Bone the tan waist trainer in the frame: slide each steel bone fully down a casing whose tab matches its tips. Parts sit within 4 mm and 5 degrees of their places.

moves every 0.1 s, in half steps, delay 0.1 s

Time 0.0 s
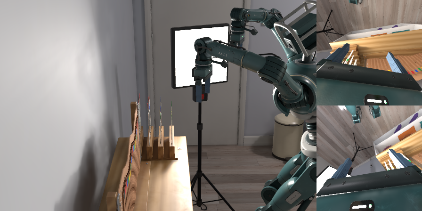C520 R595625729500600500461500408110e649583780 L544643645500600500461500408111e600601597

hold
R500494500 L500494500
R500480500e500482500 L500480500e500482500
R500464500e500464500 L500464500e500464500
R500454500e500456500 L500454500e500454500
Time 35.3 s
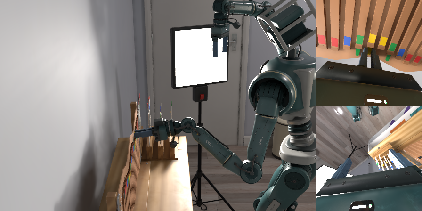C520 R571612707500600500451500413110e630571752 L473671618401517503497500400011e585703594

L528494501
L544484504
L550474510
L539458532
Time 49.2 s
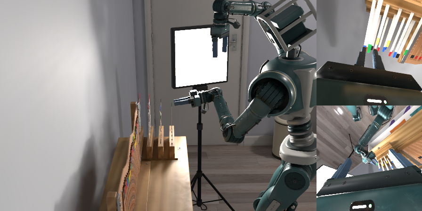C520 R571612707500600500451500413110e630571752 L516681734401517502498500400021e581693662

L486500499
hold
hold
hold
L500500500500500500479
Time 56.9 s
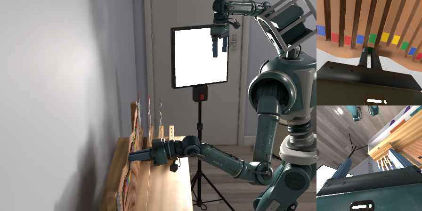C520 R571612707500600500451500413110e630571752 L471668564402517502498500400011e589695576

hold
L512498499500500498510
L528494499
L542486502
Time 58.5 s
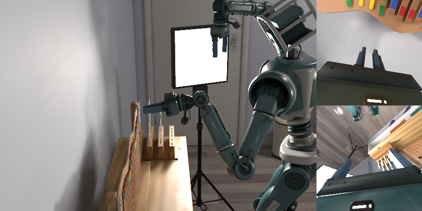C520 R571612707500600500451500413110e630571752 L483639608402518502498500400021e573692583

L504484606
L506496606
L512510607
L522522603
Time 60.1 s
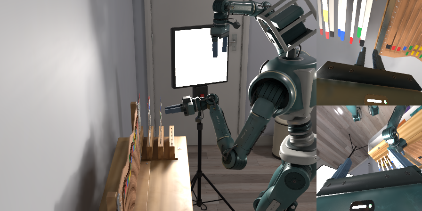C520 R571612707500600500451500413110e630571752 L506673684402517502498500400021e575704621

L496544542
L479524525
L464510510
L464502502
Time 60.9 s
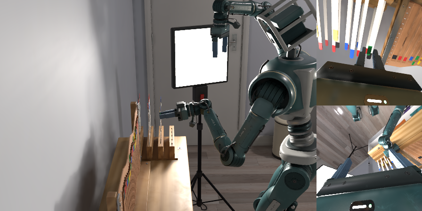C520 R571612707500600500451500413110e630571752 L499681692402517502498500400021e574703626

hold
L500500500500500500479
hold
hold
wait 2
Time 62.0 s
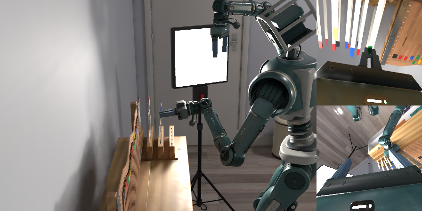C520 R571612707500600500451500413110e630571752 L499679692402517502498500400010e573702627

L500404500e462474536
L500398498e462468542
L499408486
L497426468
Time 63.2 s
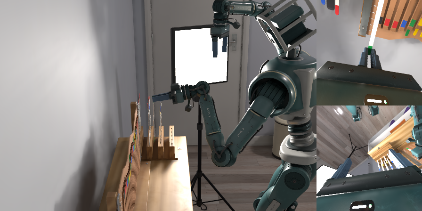C520 R571612707500600500451499413110e630571752 L490648657402518502498500400010e563696612

L470500393
L477500391
L485498391
L489498389
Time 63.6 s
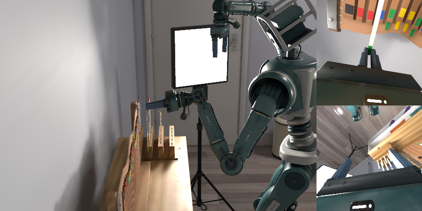C520 R571612707500600500451499413110e630571752 L484648633402518502498500400010e569695593

L491498390
L491496390
L491484390
L492470394e522474449
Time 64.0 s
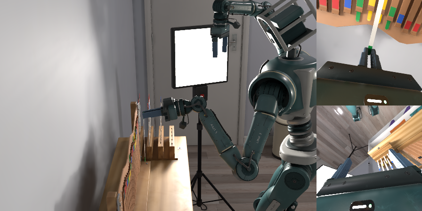C520 R571612707500600500451500413110e630571752 L482647610402518502498500400010e578692579

L492460398
L492452402
L492448404
L494448402500500500500
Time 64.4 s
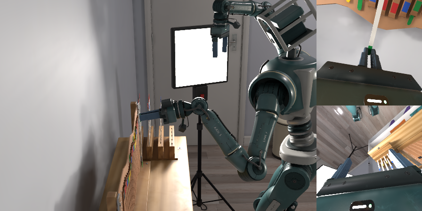C520 R571612707500600500451500413110e630571752 L480639587402518502498500400010e581686570

L494448402
L492448402
L492448404
L492448404
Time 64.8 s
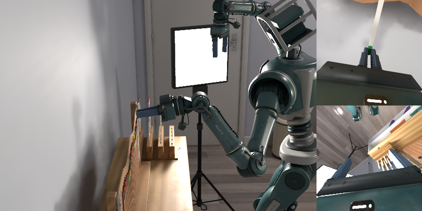C520 R571612707500600500451500413110e630571752 L478628566402518502498500400010e578678563

L492452410
L487458421498500502500
L478470441
L466484461
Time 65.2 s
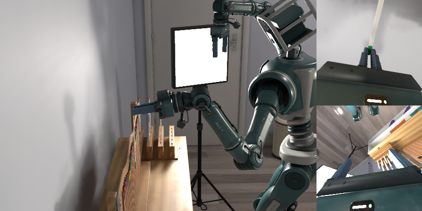C520 R571612707500600500451500413110e630571752 L476618546402518503497499400010e574668559

L461496478
L468500491
L482500497
hold
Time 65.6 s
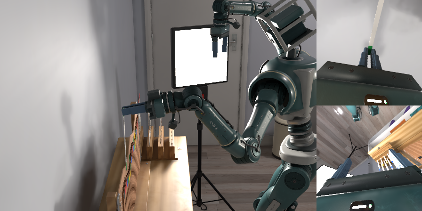C520 R571612707500600500451500413110e630571752 L469616540402518502498499400010e571661557

hold
L500500500
hold
L500506500500500502509
L498514500
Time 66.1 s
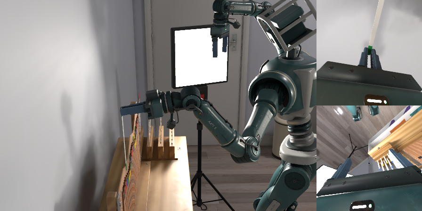C520 R571612707500600500451500413110e630571752 L468616540402518502498499400010e571661557

L498522500e508512500
L500526500500500500509
L502538500
L502554500
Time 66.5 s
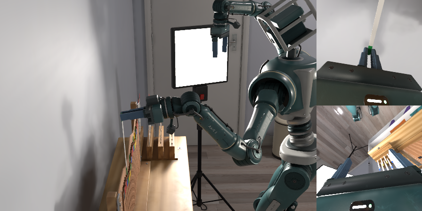C520 R571612707500600500451500413110e630571752 L468621540401517502498499400011e572663558

L502576500
L506598500
L506608500
L504610500
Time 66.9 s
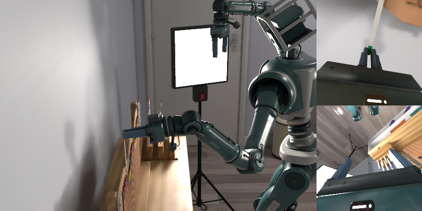C520 R571612707500600500451500413110e630571752 L469639540401517502498499400011e576674562

L504600500500500498500
L502586500
L500564500
L500548500
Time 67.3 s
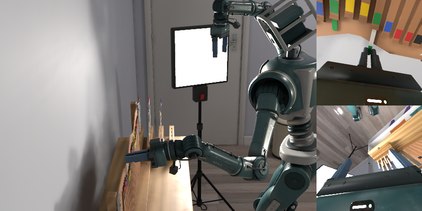C520 R571612707500600500451500413110e630571752 L470659540402518502498499400011e582685568

L500534500
L500528500
L500534500
L498532500
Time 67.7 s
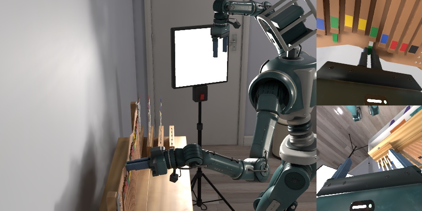C520 R571612707499600500451499413110e630571752 L470665540401517502498499400011e584688570

L498520498
hold
L498502500
hold
hold
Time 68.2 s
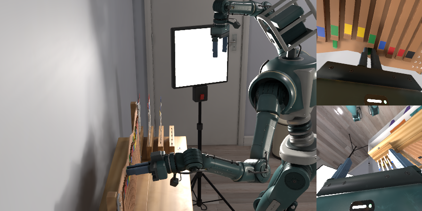C520 R571612707500600500451500413110e630571752 L470668540402518502498499400011e585689571

L512498501500500500510
L528494501
L544484504
L550476512
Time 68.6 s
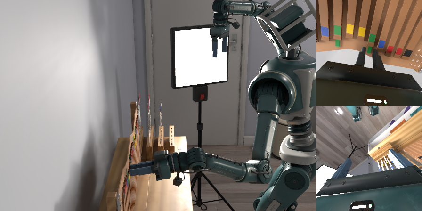C520 R571612707500600500451500413110e630571752 L474668541402518502498499400021e587690571

L538466538
L523454563
L511446583
L504444592
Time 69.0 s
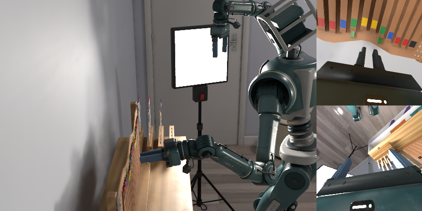C520 R571612707500600500451500413110e630571752 L482659550402518502498499400021e592693573

L502444594
L502444596
L502446598
L504450600
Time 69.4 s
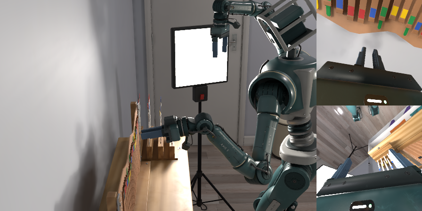C520 R571612707500600500451500413110e630571752 L482647571402517502498499400021e588693575

L504456600
L502460602
L502466602
L504470606
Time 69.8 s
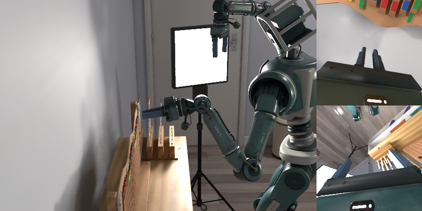C520 R571612707500600500451500413110e630571752 L483638593402517502498499400021e578690576

L504476608
L504484608
L503494608
L503502610
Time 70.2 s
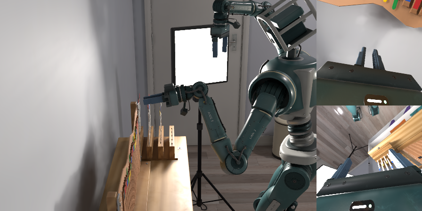C520 R571612707500600500451500413110e630571752 L484633617401517502498499400021e566686580

L509512608
L517518609
L530526605
L538534600
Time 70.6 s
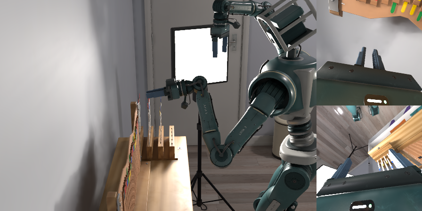C520 R571612707500600500451500413110e630571752 L486636640401517502498499400021e556685592

L542540596
L542544592e505524560
L542550590500500500500e512524557
L540554586e520524557
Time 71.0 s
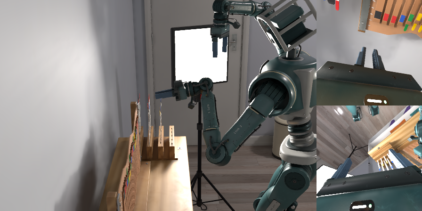C520 R571612707500600500451500413110e630571752 L496645660401517502498499400021e556690607

L536558586e526526555
L534560586e526524551
L528562587e526520551
L522564587e526516551
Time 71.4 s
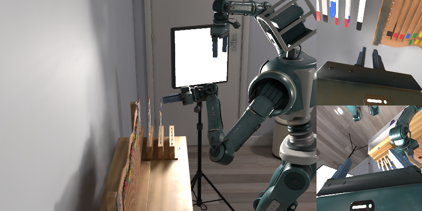C520 R571612707500600500451500413110e630571752 L504658679401517502498500400021e561695619

L516564585e524512549
L513562581e522508547
L505552568e516504541
L494540552e509500532
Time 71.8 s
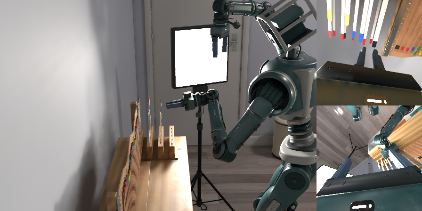C520 R571612707500600500451500413110e630571752 L507671697401517502498500400021e566698630

L477524533e497494520
L461510514e488490509
L462504504e488490501
L474502501e490492500
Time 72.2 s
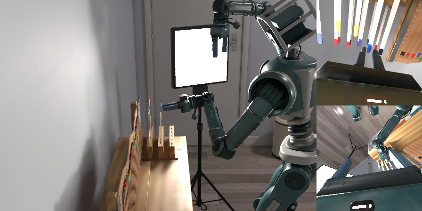C520 R571612707500600500451500413110e630571752 L501676703401517502498500400021e566697635

L488500499
hold
hold
hold
L500500500500500500479
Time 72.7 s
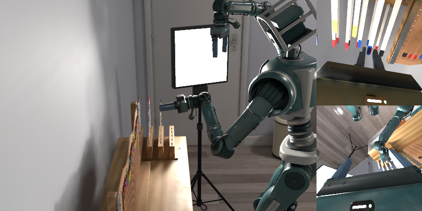C520 R571612707500600500451500413110e630571752 L499676703401517502498500400021e564696634

hold
hold
hold
hold
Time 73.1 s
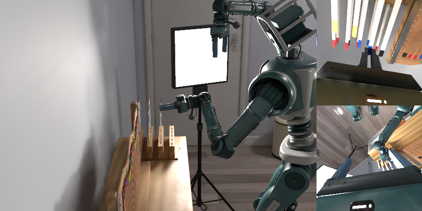C520 R571612707500600500451500413110e630571752 L499676703401517502498500400010e564696634

hold
L502492500
L502478500
L500454500
L500428500
L500408500
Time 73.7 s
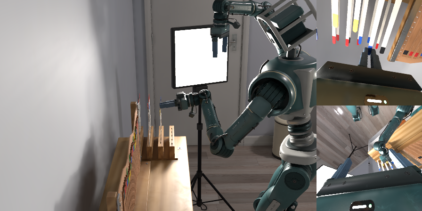C520 R571612707500600500451500413110e630571752 L499671703401517502498500400010e563695636

L500400498e468462539
L498406490e467462529
L497426474e474470511
L498448450e481486485
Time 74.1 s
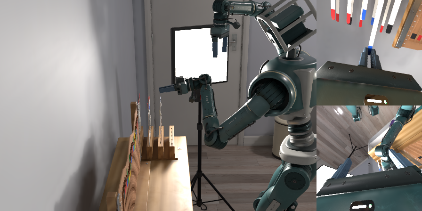C520 R571612707500600500451500413110e630571752 L499651702401517502498500400010e557688643

L495472424e486504455
L490484405e491512434
L486484397e491510428
L480474399e487500433
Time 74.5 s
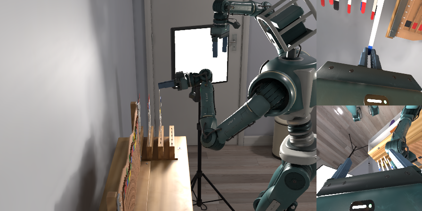C520 R571612707500600500451500413110e630571752 L498643687401517502497500400010e554688635

L474458409e480488447
L470444415e474474457
L469438419e471468465
L469436419e471466467
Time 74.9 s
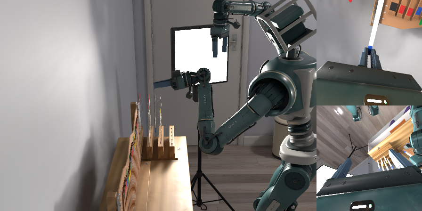C520 R571612707500600500451500413110e630571752 L492634667401517502498500400010e550685622

L469434419e471462469
L469434421e471460469
L467436423
L467440425500500500500
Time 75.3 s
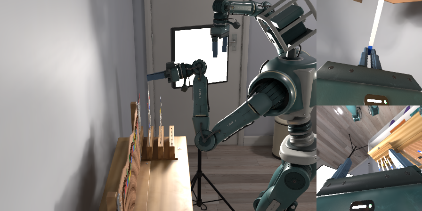C520 R571612707500600500451500413110e630571752 L486620650401517502498500400010e544677615

L469448435
L464462448
L455480466500500500500
L459494482
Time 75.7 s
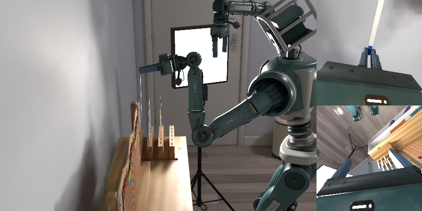C520 R571612707500600500451500413110e630571752 L478609635402517502498499400010e540670610

L468498493
L484500497
L494500500
hold
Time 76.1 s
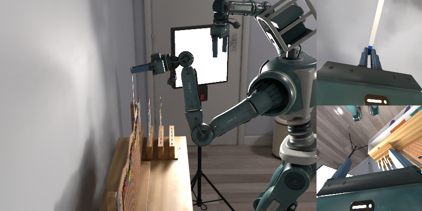C520 R571612707500600500451500413110e630571752 L471608633402518502498500400010e539668609

hold
L500510500500500502509
L500518500
L498522500
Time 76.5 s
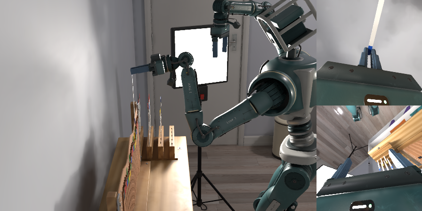C520 R571612707500600500451500413110e630571752 L471610633402517502498499400011e539669609

L500526500
L502540500500500500509
L502554500
L502574500
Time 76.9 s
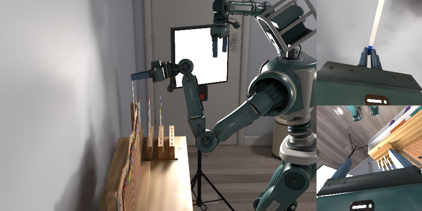C520 R571612707500600500451500413110e630571752 L471617633401517502497500400011e543674607

L504594502
L504604502
L504604500
L504600500e571550479
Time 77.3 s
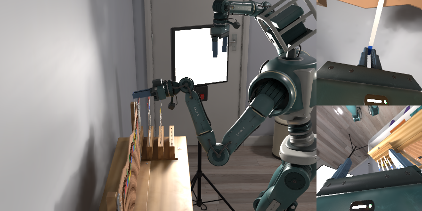C520 R571612707500600500451500413110e630571752 L472637633401517503497500400011e555688603

L504596500500500498500
L502580500
L502564500
L502546500
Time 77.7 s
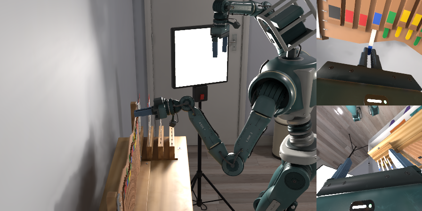C520 R571612707500600500451500413110e630571752 L473656633402518503497500400011e569698600

L500534500
L500526500
L500526500
L500524500500500500500
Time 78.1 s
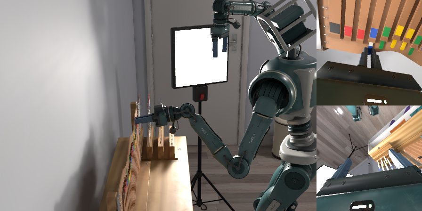C520 R571612707500600500451500413110e630571752 L473663633402517503497500400011e575700600

L498518500
L498508500
hold
L498502500
